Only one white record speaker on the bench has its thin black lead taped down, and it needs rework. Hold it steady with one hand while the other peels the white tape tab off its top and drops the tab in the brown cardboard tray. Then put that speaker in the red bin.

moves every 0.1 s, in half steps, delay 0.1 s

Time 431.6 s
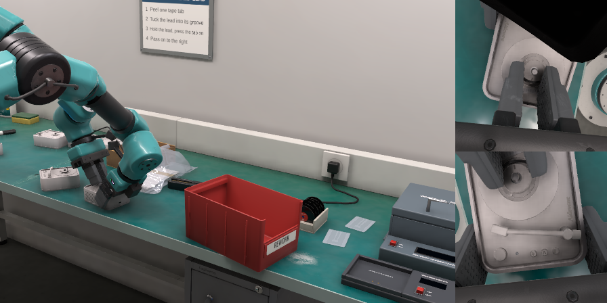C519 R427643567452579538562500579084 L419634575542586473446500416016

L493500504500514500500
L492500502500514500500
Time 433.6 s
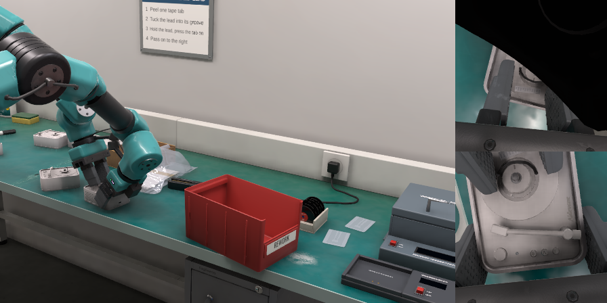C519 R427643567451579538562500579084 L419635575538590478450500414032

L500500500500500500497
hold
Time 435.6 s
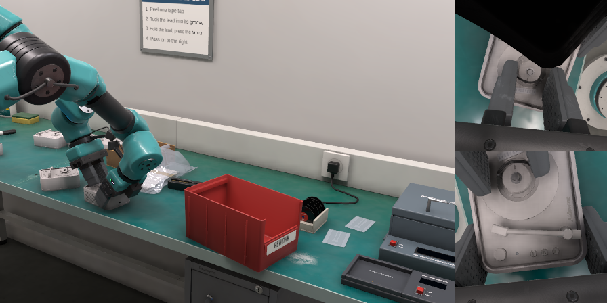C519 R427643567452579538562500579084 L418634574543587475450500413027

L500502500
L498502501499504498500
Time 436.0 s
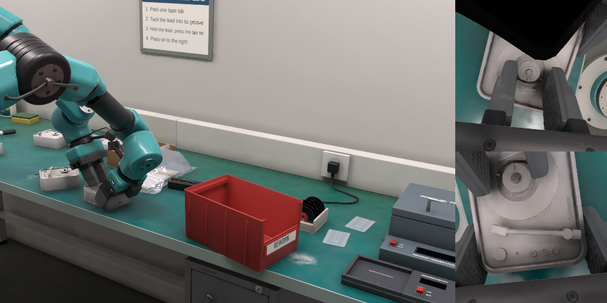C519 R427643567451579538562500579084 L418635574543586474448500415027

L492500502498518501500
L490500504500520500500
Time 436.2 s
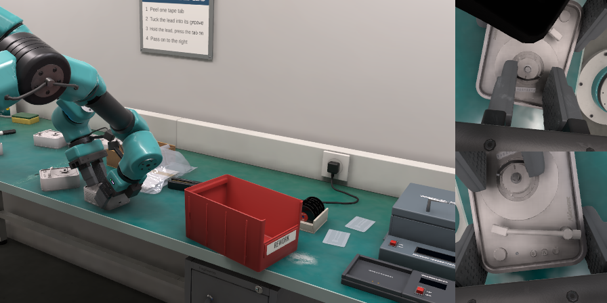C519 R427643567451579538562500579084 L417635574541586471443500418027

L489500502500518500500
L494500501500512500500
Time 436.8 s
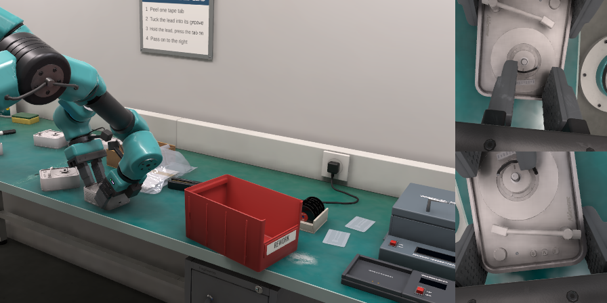C519 R427643567451579538562500579084 L416634574538586467434500424027

R503492498498500497500 L499476506501496502500
R508482498496500490500 L496474512502496503500
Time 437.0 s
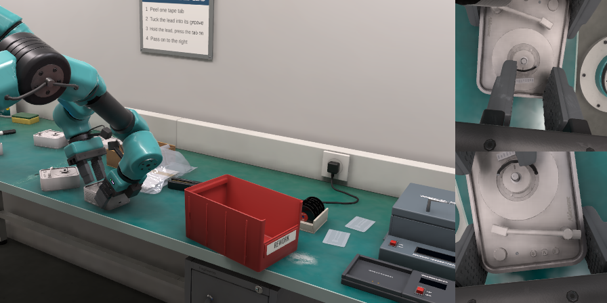C519 R427643567452579538562500579084 L416632574538587467435500424033

R511472495493500481500 L492478514505494504500
R516470492489500474500 L492486514504494502500
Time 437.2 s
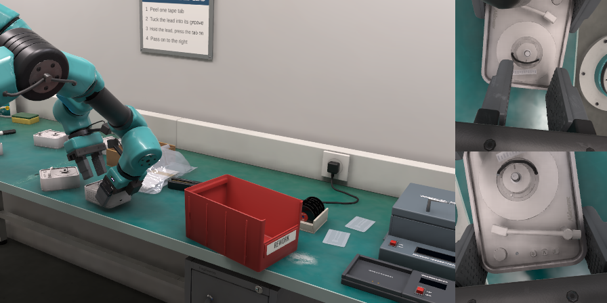C519 R428641567456582536562499579084 L415630576537587469437500423034

R518468491488500472500 L496492509501496502500
R519472493487500471500
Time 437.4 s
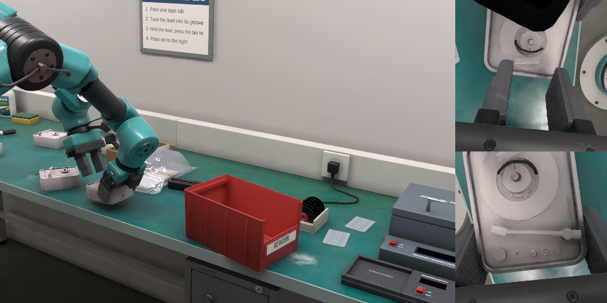C519 R430638566464588532561496579084 L414628577537588471438500421034

R517476494489500474500
R514480496491500477500
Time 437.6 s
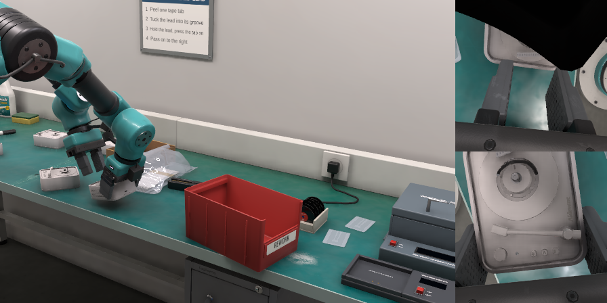C519 R432635565474592528561493579084 L414628577537588471438500421034

R510486496491500482500
R507492496493500485500
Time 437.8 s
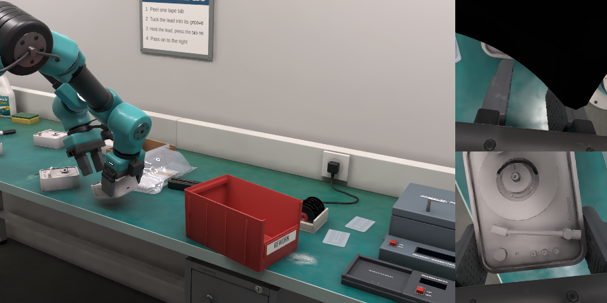C519 R433633564481595525560491580084 L414628577537588471438500421034

R505496497
hold
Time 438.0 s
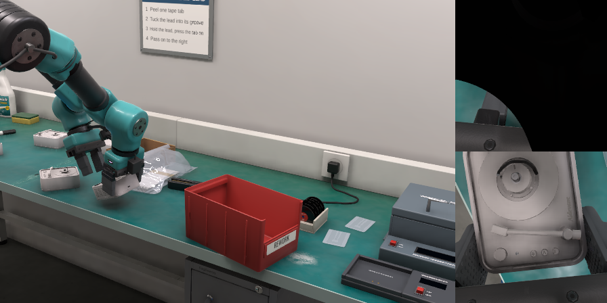C519 R434633564485596523559490580084 L414628577537588471438500421034

hold
hold
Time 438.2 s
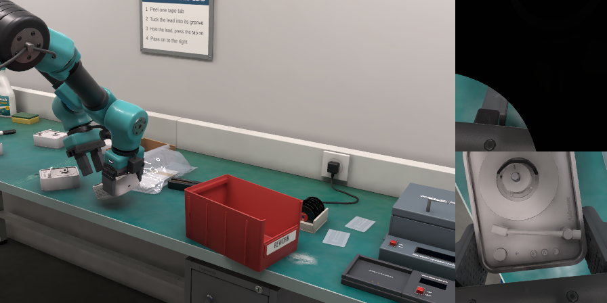C519 R434633564486596523559490580084 L414628577537588471438500421034

R497502502504500507500
R490508504507500515500
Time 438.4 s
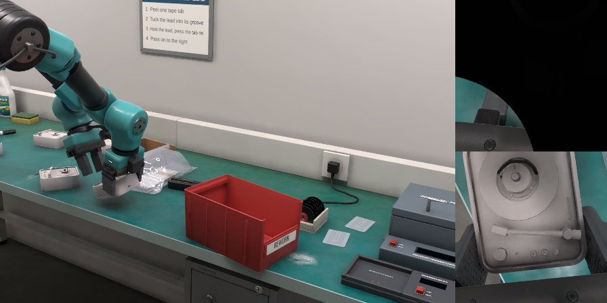C519 R434633564485596524559490580084 L414628577537588471438500421034

R487514506509500523500
R484518508512500528500
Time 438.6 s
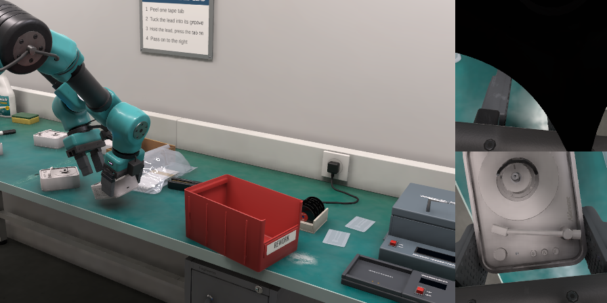C519 R433634564481595525560491579084 L414628577537588471438500421034

R484524508514500531500
R482524509514500531500
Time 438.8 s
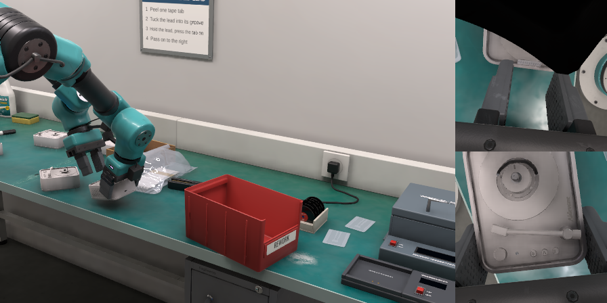C519 R431636565469590530561494579084 L414628577537588471438500421034

R484524508512500528500 L502502496501500502500
R485524507511500522500 L505506492502500503497
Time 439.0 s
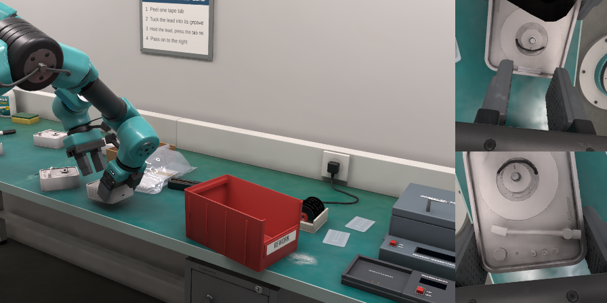C519 R429638566462586534561497579084 L414628577537588471438500421034

R490522504507500515500 L505514490
R494516501504500510500 L508520490504502502500
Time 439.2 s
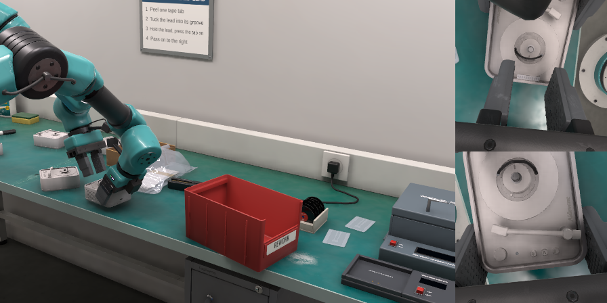C519 R427642567454580537562499579084 L415629576536589472438500421031

R498508501 L506522491
L505520492501500502500
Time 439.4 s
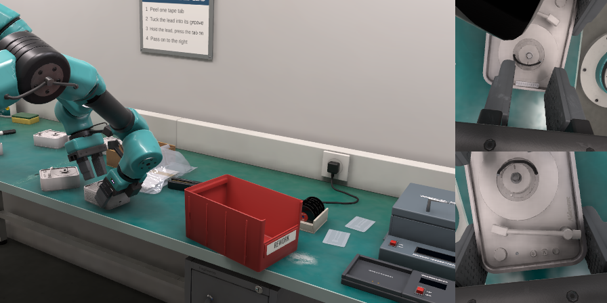C519 R427643567452579538562500579084 L416631575535590473438500422031

hold
L500502500
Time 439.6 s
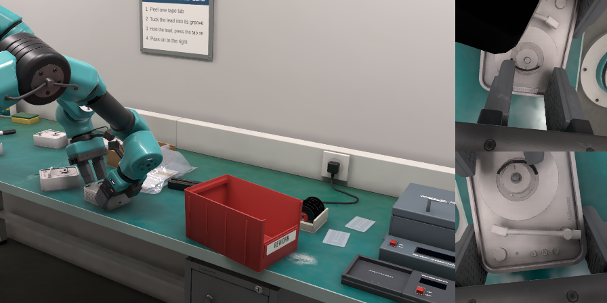C519 R427643567451579538562500579084 L416634575534590473438500422031

hold
L500500500
hold
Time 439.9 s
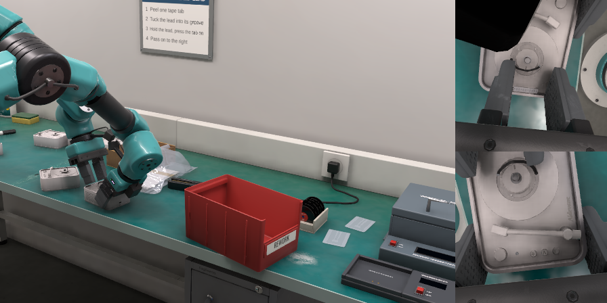C519 R427643567451579538562500579084 L416634575535590473438500421031

L501504502499500498500
L502506503497500495500
L502508503
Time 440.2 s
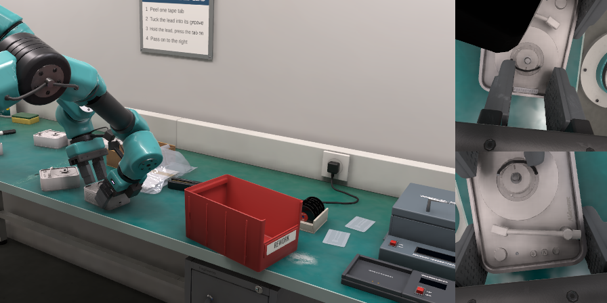C519 R427643567451579538562500579084 L416634575535590472438500422031

L499508503
L498506501497500499500
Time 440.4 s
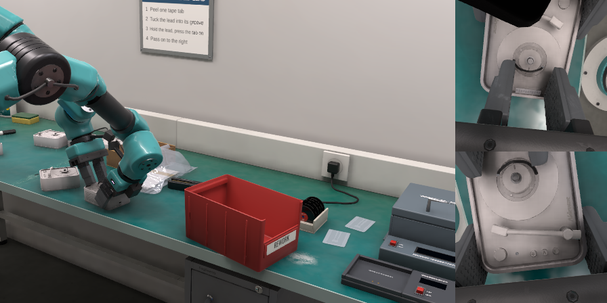C519 R427643567451579538562500579084 L416635575537589472438500421031

hold
hold
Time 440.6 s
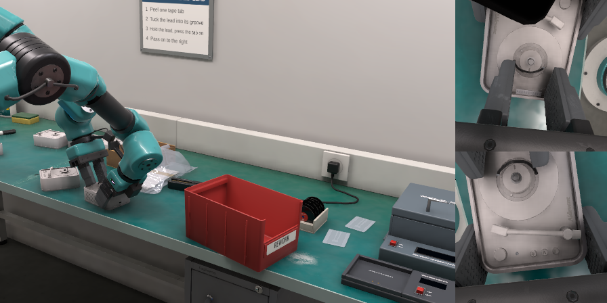C519 R427643567451579538562500579084 L416635575537588471438500421031

L500502500
L502502499
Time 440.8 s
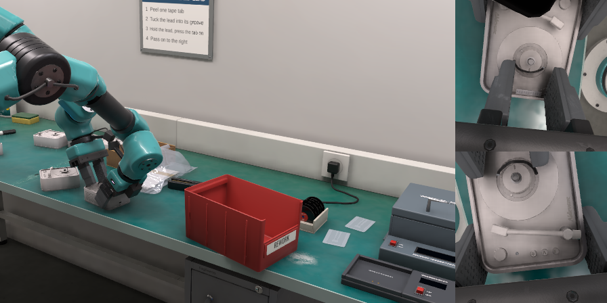C519 R427643567451579538562500579084 L416635575537588471438500421031

L503502501
L503502501
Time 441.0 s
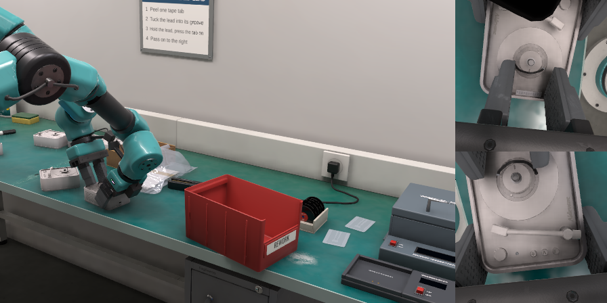C519 R427643567451579538562500579084 L417635575537588471438500421031

L501502502
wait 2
L500502500500500500497
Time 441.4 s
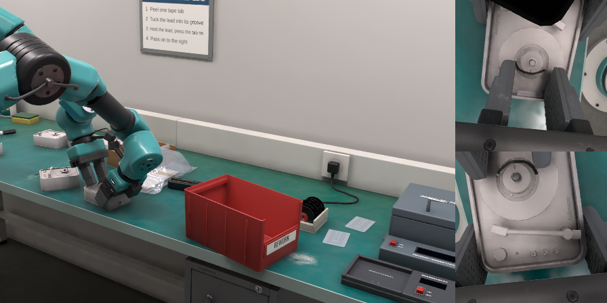C519 R427643567451579538562500579084 L417635575537588471438500421031

hold
hold
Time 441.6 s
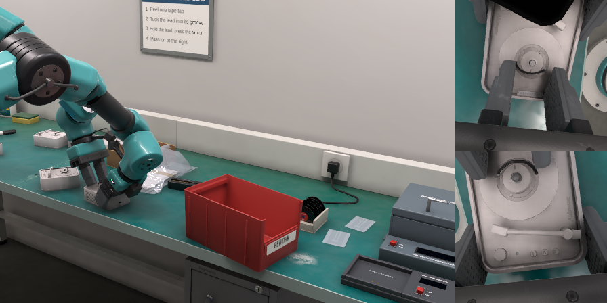C519 R427643567451579538562500579084 L417635575537588471438500421028

L500502500500500500497
hold
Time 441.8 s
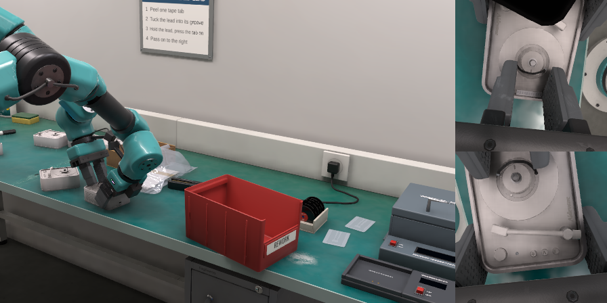C519 R427643567451579538562500579084 L417635575537588471438500421025

L500502500500500500497
hold
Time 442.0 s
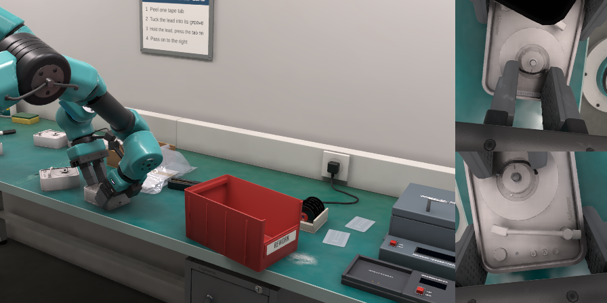C519 R427643567451579538562500579084 L417635575537588471438500421025

hold
L502494499500500500496
L503486498500500500508
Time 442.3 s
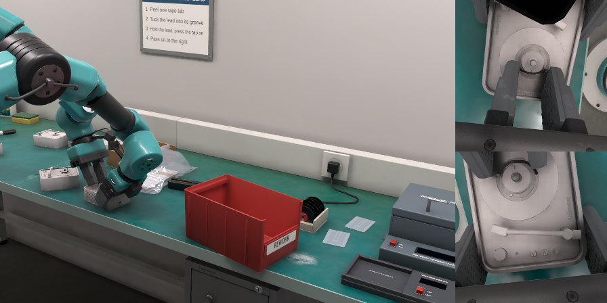C519 R427643567451579538562500579084 L417635575537588471438500421024

L502488499
R500500500
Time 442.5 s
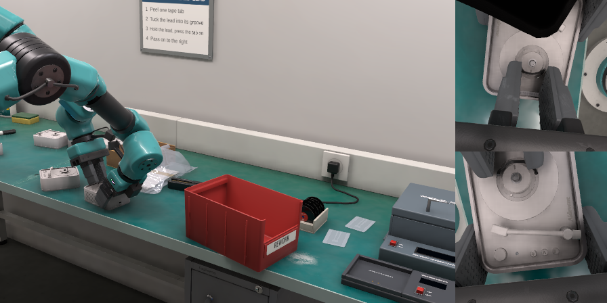C519 R427643567451579538562500579084 L417634575537588471438500422020

hold
hold
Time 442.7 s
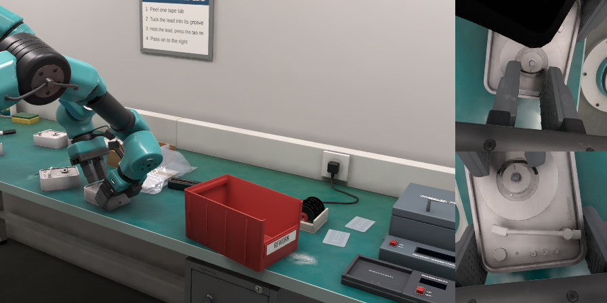C519 R427643567451579538562500579084 L417633575537588471438500422022

L500500500500500500507
hold
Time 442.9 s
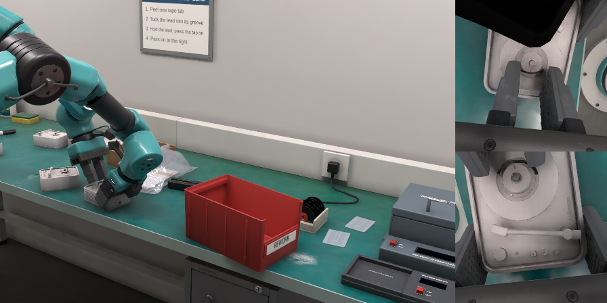C519 R427643567451579538562500579084 L417633575537588471438500421022

hold
L500504500503500505500
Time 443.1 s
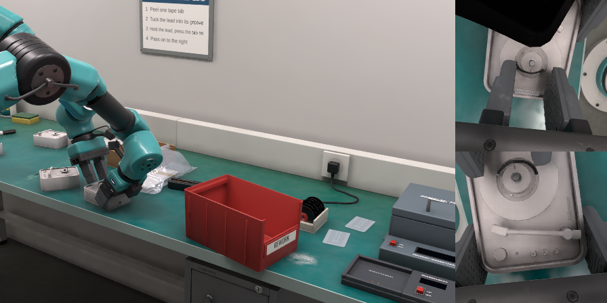C519 R427643567451579538562500579084 L417633575537588471438500422029

L498510501509500511500
L500512500510500513500
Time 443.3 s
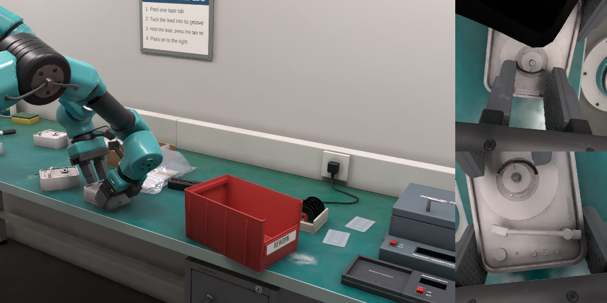C519 R427643567451579538562500579084 L417634575536589472438500421029

L500510500508500509500
hold
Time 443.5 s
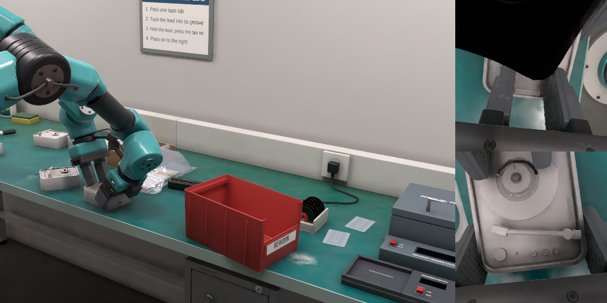C519 R427643567451579538562500579084 L417635575532591474438500422029

hold
hold
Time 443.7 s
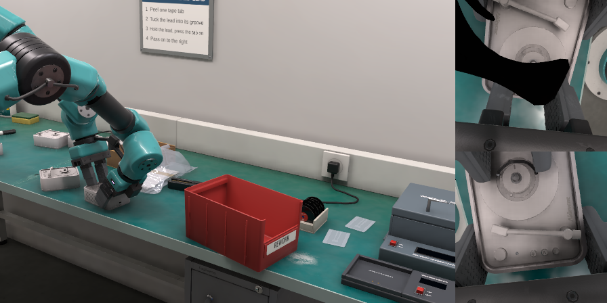C519 R427643567451579538562500579084 L417635575530593477438500422029

L500500500500500500497
hold
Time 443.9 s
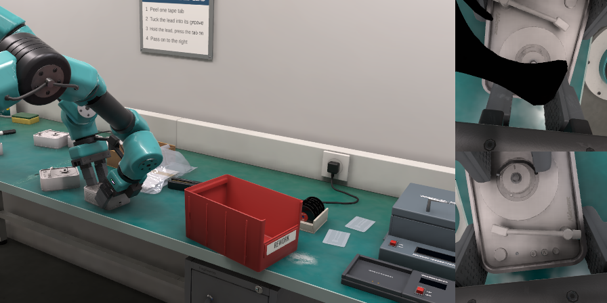C519 R427643567451579538562500579084 L417635575530593477438500422029

L500500500500500500497
hold
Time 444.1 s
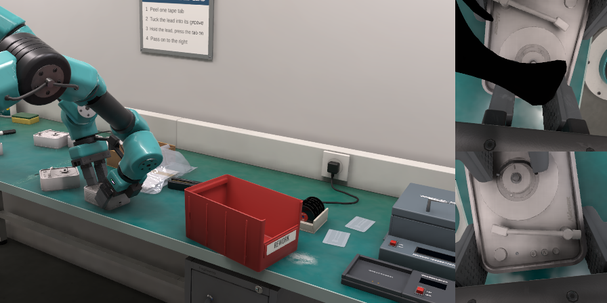C519 R427643567451579538562500579084 L417635575530593477438500422026

L500500500498500497500
L498500501491500489500
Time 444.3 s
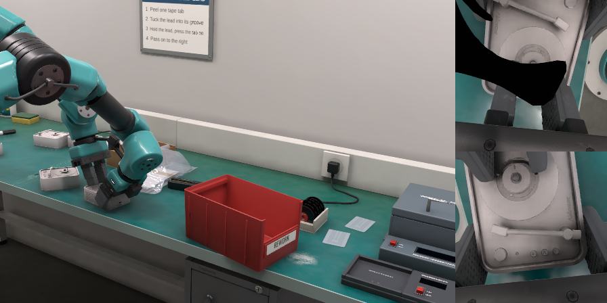C519 R427643567451579538562500579084 L417635575530593477438500421025

L498500501485500483500
L498500501482500478500
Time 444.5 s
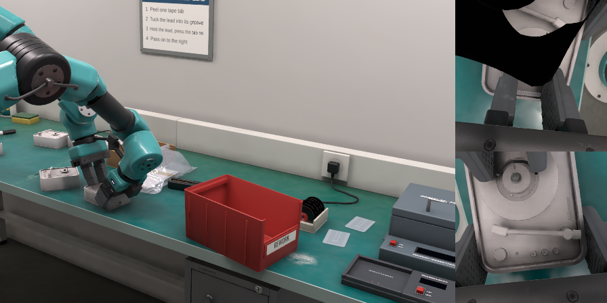C519 R427643567451579538562500579084 L417635575533591474438500422025

L498500501484500482500
hold
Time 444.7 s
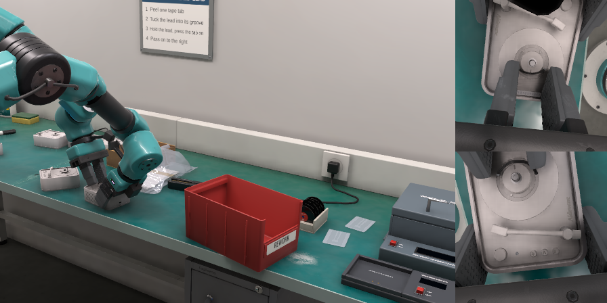C519 R427643567451579538562500579084 L417635575540586469438500422025

L500502500496500498500
hold
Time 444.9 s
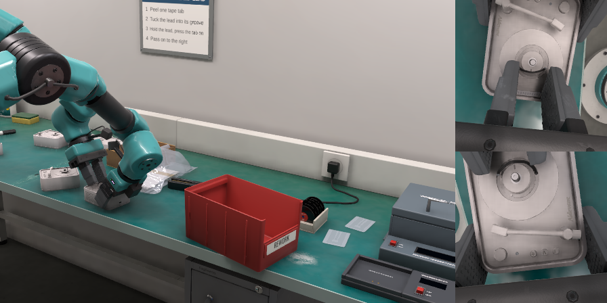C519 R427643567451579538562500579084 L417635576544583466438500422025

hold
L500496500
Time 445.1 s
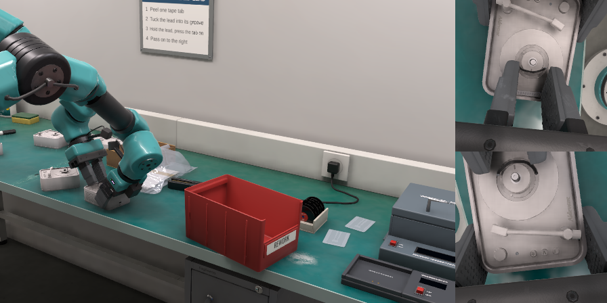C519 R427643567451579538562500579084 L417635576544583465438500421025

L500488500
hold
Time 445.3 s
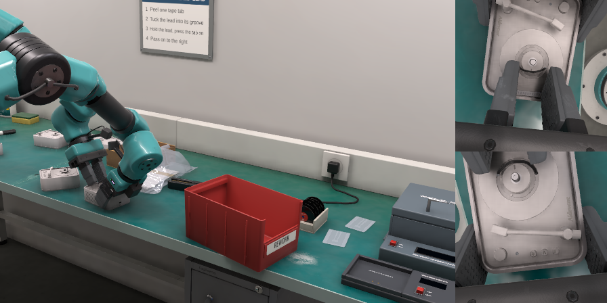C519 R427643567451579538562500579084 L417634576544583465438500421025

hold
hold
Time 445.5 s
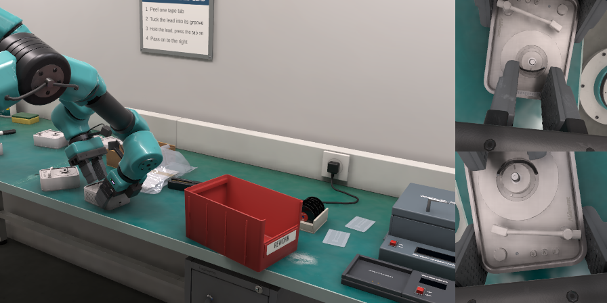C519 R427643567451579538562500579084 L417633576544583465438500421025

L493464507502494503500
L485432518504486507500
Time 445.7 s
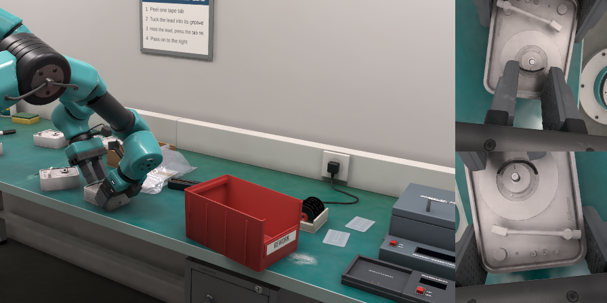C519 R427643567451579538562500579084 L417633576544583465438500421025

L489426535505478504500
L497440553502470503500
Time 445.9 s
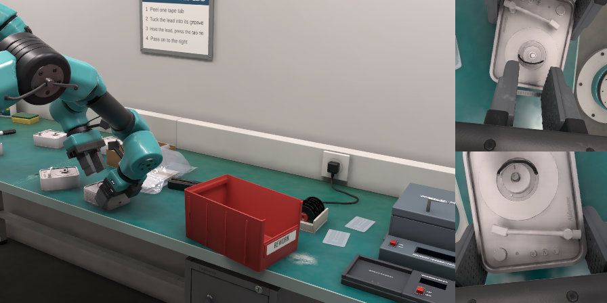C519 R427643567451579538562500579084 L416628577544584467441500419025

L510462569501466502500
L520484579500464500500
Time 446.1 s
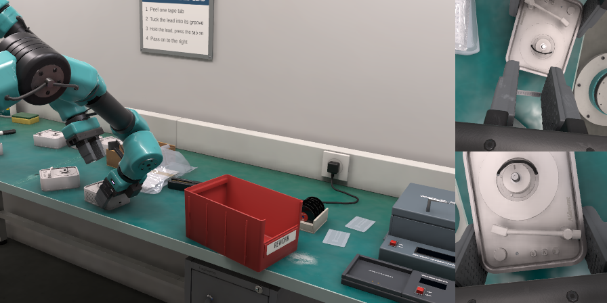C519 R427643567451579538562500579084 L415619583546585474452500413025

L529498585500462500500
L531500593501462502500
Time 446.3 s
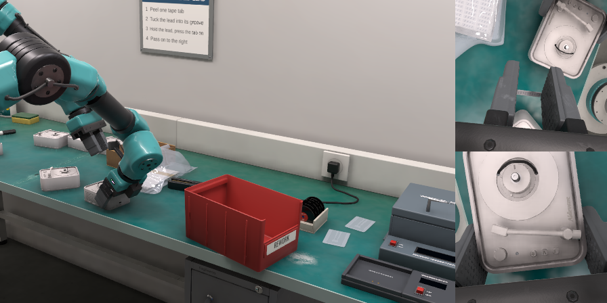C519 R427643567451579538562500579084 L417617591549585480463499407025

L533500592501462502500
R500500500500500500510 L532502595501462502500
